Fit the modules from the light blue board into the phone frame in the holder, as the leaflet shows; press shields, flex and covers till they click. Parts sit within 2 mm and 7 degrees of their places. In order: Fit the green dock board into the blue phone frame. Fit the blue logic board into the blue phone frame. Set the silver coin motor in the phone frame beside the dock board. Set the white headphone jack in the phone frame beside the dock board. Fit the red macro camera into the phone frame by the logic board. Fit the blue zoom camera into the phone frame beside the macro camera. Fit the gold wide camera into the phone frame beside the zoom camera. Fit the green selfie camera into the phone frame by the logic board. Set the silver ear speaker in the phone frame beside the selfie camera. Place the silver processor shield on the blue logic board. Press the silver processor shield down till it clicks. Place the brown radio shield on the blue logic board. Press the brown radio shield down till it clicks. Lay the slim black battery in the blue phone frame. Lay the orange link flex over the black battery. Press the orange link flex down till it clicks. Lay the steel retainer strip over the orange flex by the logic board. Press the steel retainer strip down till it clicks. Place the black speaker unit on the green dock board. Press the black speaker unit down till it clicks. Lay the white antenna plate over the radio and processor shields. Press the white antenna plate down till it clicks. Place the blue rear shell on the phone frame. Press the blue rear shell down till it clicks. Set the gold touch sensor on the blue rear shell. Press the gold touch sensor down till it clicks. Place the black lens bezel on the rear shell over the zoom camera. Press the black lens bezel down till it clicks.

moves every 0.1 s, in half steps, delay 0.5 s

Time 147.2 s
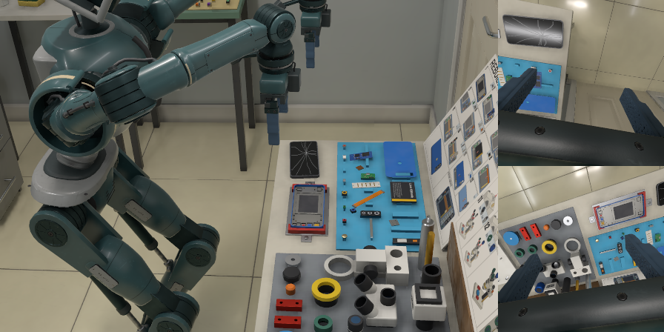C535 R504686552501600499516500599110e440643513 L528707667500600500517500599110e477663722

hold
R492500497
R479500494
R461500489
R442500484
R424500479
R410498475e428514454
R401498474501500502500e423520453
R400500473e422530456
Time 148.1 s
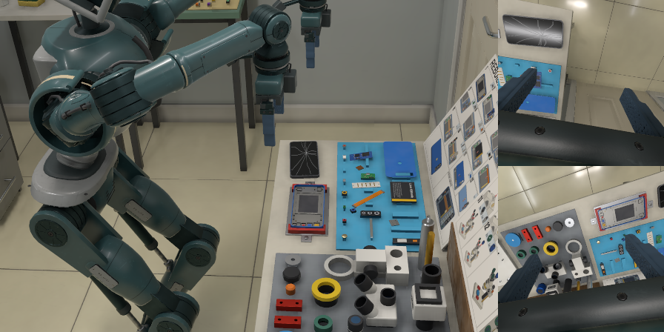C535 R499686550501600499517501599110e437644510 L528707667500600500517500599110e477663722

R401500471e424536460
R399500471e425544465
R407500475e433546471
R421500479e444544477
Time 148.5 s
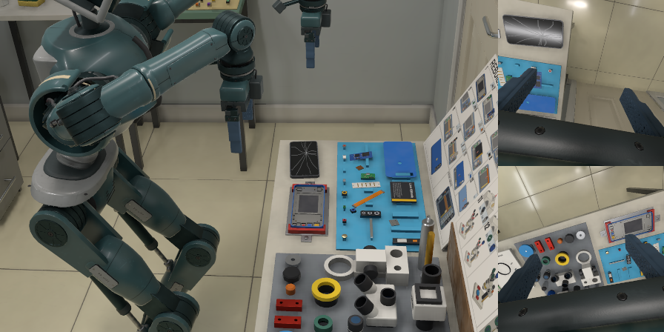C535 R483686546501600499517500599110e426646502 L528707667500600500517500599110e477663722

R439498484
R457500487
R475500492
hold
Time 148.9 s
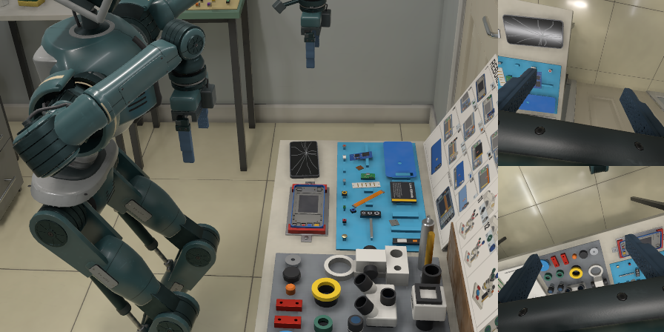C535 R459686539501600499517500599110e405657491 L528707667500600500517500599110e477663722

hold
hold
hold
R500500500500498500500 L503502497499500498500
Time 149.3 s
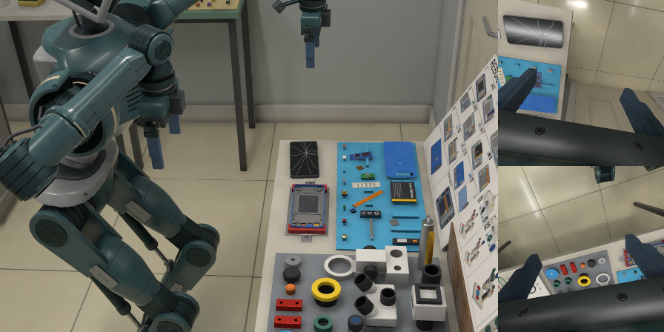C535 R449686536501600499517501599110e399662489 L528707667500600500517500599110e477663722

L506504492497502497500
L510508487495504494500
L514510483492506491500
L519510479491506489500
L522512473488506486500
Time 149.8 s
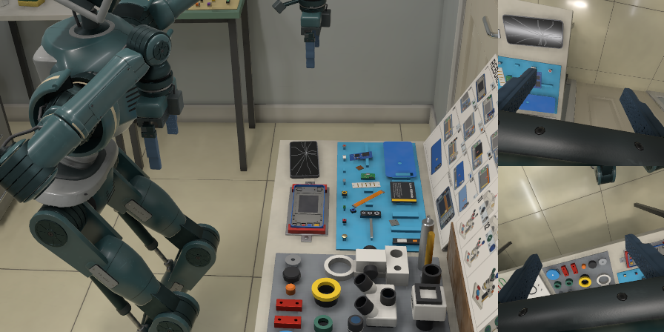C535 R449686536501600499517501599110e399663489 L528707667500600500517500599110e477663722

L524512469488506484500
L528512468486506481500
L531508465483504477500
L535504467482502476500e495508510
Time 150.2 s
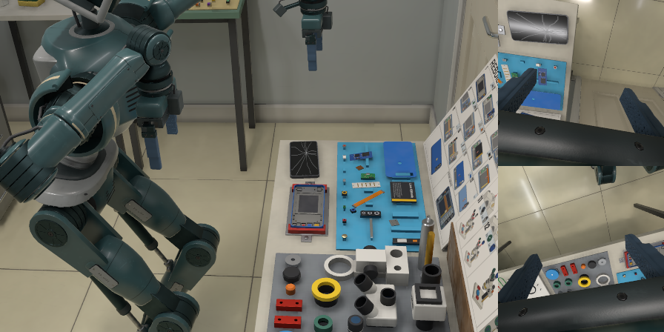C535 R449686536501600499516501599110e399663489 L530708665504600496520503598110e477664722

L536500469481500474500e494500508
L536496469478498471500e492504512
L537490466475498468500e490512516
L534484466475500468500e490512516
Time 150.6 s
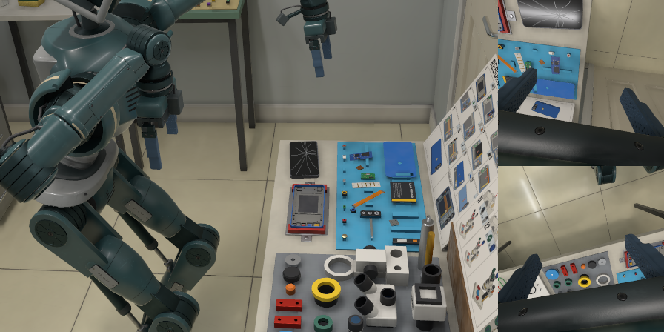C535 R449686536501600499516501599110e399663489 L537711657518597485526511596110e478668723

L528476462473502468500e489508515
L522470458467506468500e487506516
L515464456466508466500e487508516
L506458455464512468500e487510516
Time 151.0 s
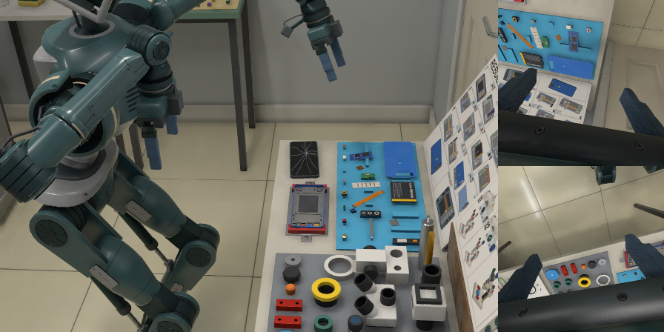C535 R449686536501600499516501599110e399663489 L545711650537588470528520594110e476669725

L494452453463516469500e486512517
L484442453463520466500e486512517
L475432458468524459500e484512519
L470420465473528447500e486508515
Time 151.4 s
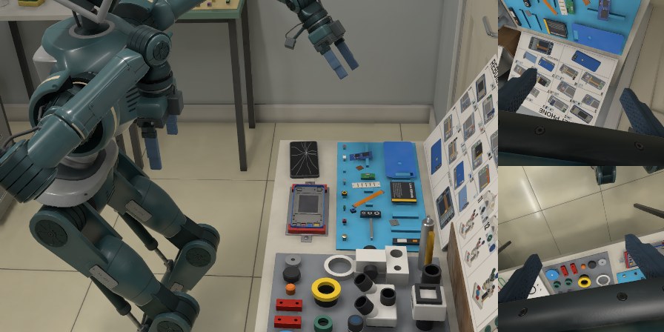C535 R449686536501600499516501599110e399663489 L551705641555568451537532587110e474670728

L467408473484534429500
L462406483498536415500
L455416491507532407500
L445434495513530405500e492516509
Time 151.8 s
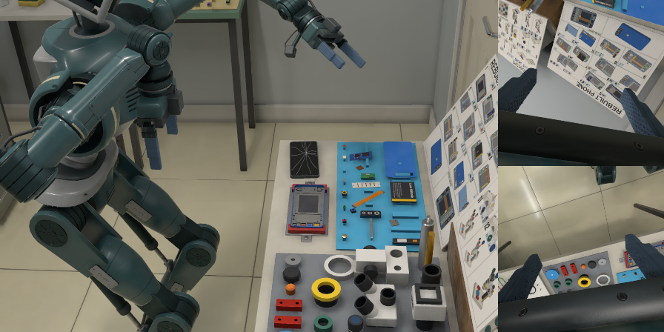C535 R449686536501600499516501599110e399663489 L549693631561536430557542571110e471673732

L437454494517532403500e495516507
L427478492523532404500e495514507
L419502488526534404500e500506500
L419524485530538406500e505502496
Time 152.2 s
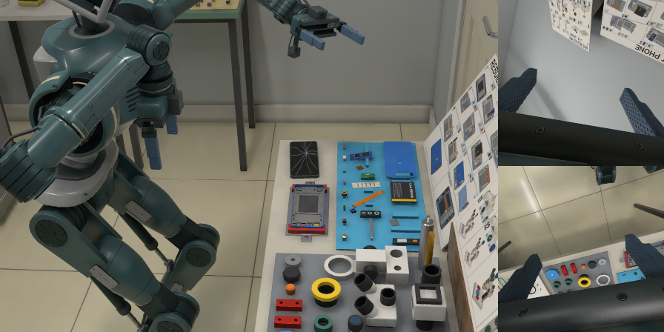C535 R449686536501600499516501599110e399663489 L541674626550498413587504550110e468673735

L423544487531538404500e511506491
L428560490531540407500e512504490
L438572498531542410500e514504488
L450580509532544414500e515508487
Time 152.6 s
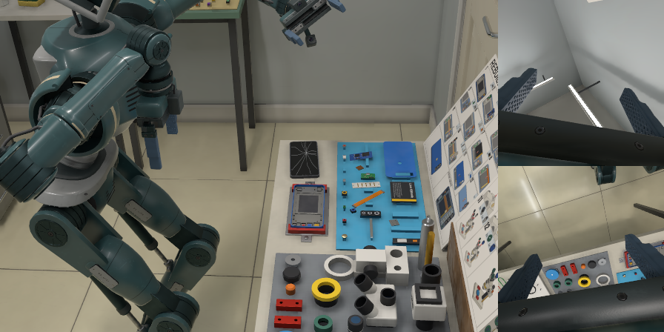C535 R449686536501600499516501599110e399663489 L528666625525485404578444529110e467676736

L462588520533546419500e514506488
L475590529533546424500e511504491
L487588537532546430500e511506491
L501582544533544434500e511508491
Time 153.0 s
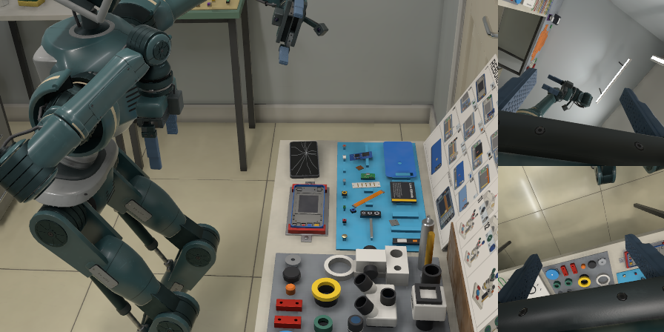C535 R449686536501600499516501599110e399663489 L510676622487507401513401491110e469677734

L512576551534542442500e512502487
L519568555535540449500e512502487
L524560559535540454500e511504488
L530550559534536460500e511502488
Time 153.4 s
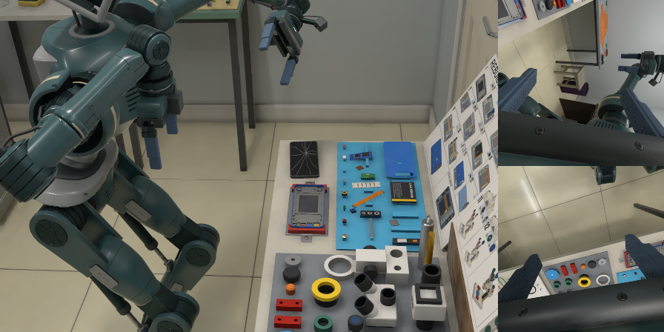C535 R449686536501600499516501599110e399663489 L502693626471540413456414476110e471678733

L532542559534534463500e508506493
L533532556531530468500e508508493
L532526552530526474500e509506489
L530520550530524477500e509506489
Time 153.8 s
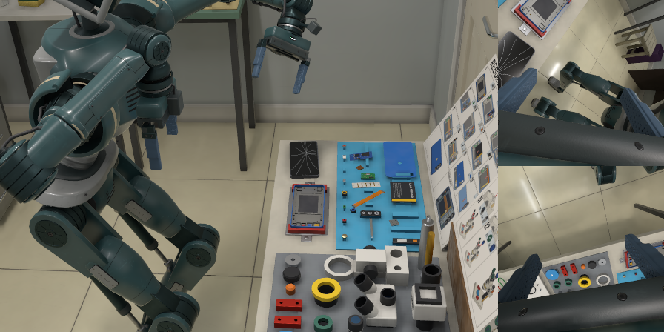C535 R449686536501600499516501599110e399663489 L504710637472573437416450480110e473679730

L529512546528522481500e506500492
L525508542524518485500e505500496
L521504537521514487500e503506497
L519504531518510490500
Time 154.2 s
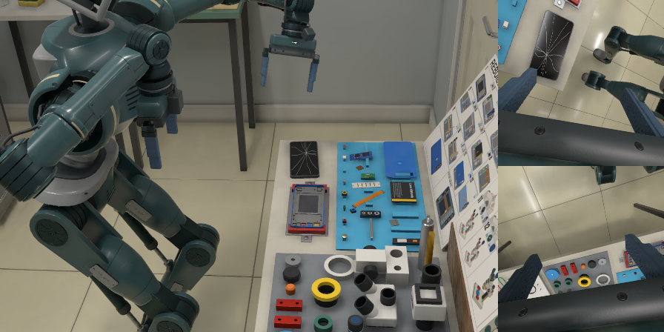C535 R449686536501600499516501599110e398663489 L512720651484593467402482497110e475681728

L515502524515508493500
L513498518512508495500
L507500515509506495500
L505500509
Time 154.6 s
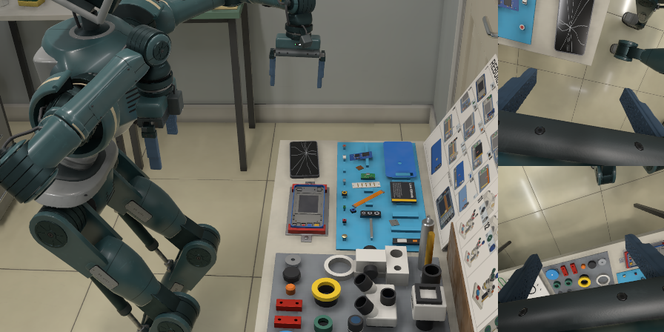C535 R449686536501600499516501599110e399663489 L517723660493599486401494509110e476681727

L503500503502500499500
L500500500
hold
hold
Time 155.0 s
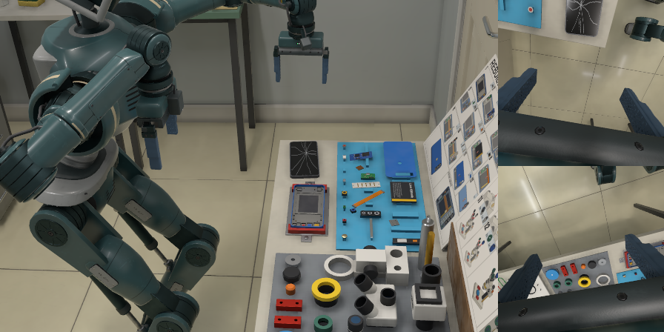C535 R449686536501600499516501599110e398663489 L521723666499600498401499516110e477681726

hold
B502498500
B506493501
B510488502
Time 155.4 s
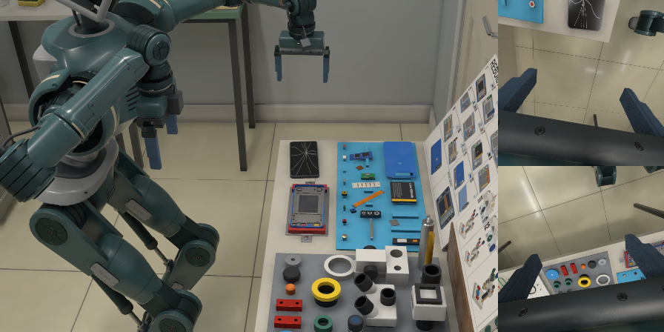C535 R449686536501600499516501599110e398663489 L522723667500600500401500517110e477681726

B514483503
B518479503
B522475504
B525472504
B527469505
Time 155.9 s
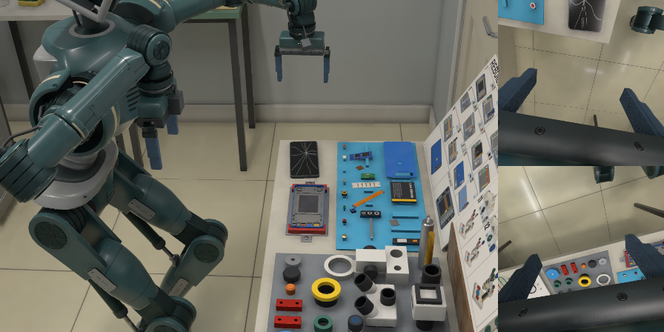C535 R450686534501600499516501599110e401663486 L523723665500600500401500517110e478681724

B529467505
B530465505
B531464506
B532464506
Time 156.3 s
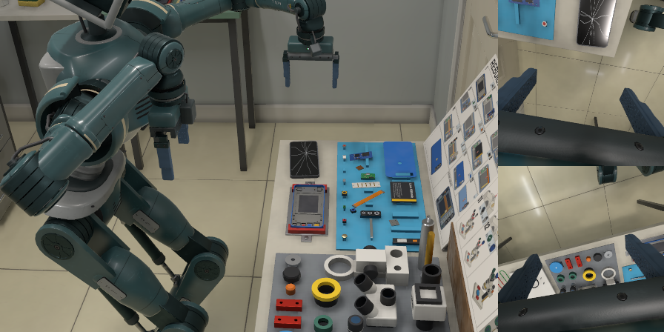C535 R458686523501600499515501599110e410663474 L529723655500600500401500515110e485681713

B531464505
B530465505
B528468505
B526471505
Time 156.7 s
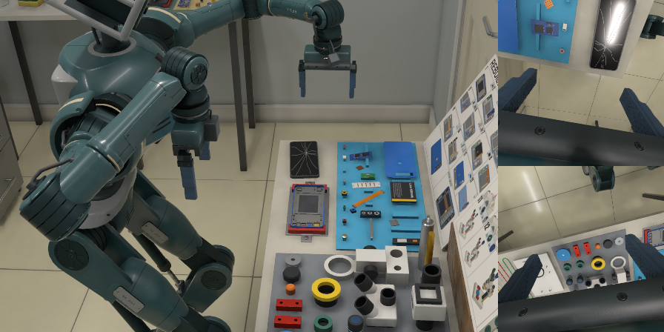C535 R468686509501600499514501599110e419663461 L537723642500600500401500514110e491681701

B523474504
B520477504
B516481503
B512486502
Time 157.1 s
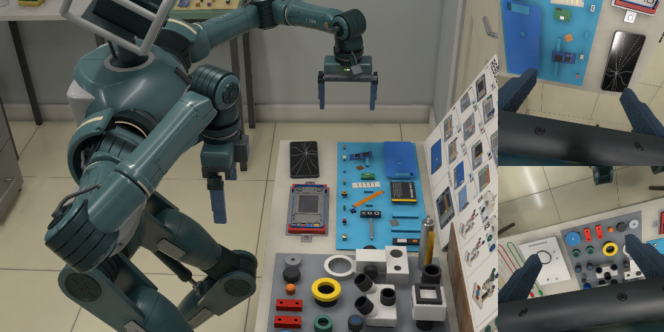C535 R481686492501600499512501599110e433663444 L548723627500600500401500512110e501681684

B508491501
B504495501
hold
hold
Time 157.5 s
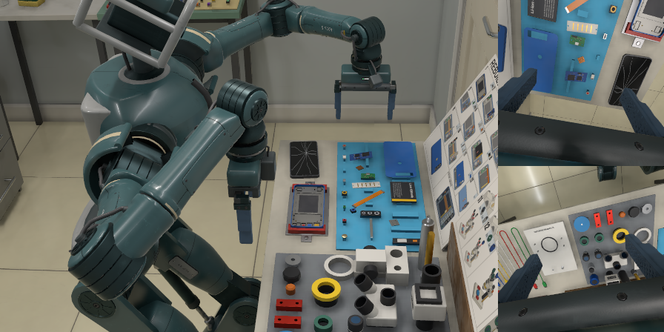C535 R492686479501600499510501599110e445663429 L557723614500600500401500511110e509681670

hold
hold
hold
L500512500500500500460
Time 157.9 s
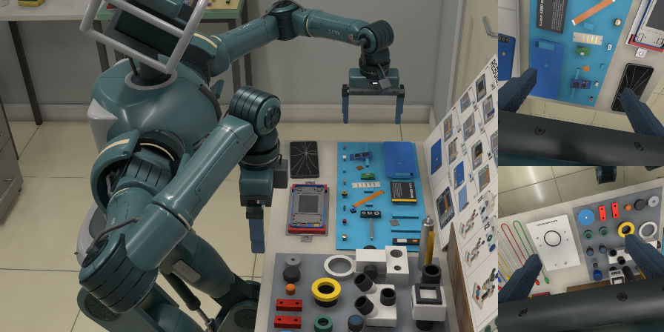C535 R495686475501600499510501599110e448663426 L559723611500600500401500511110e511681668

L499528498498500501460
L499550498497500500460
L499566498497500500460
L497584497496500501460
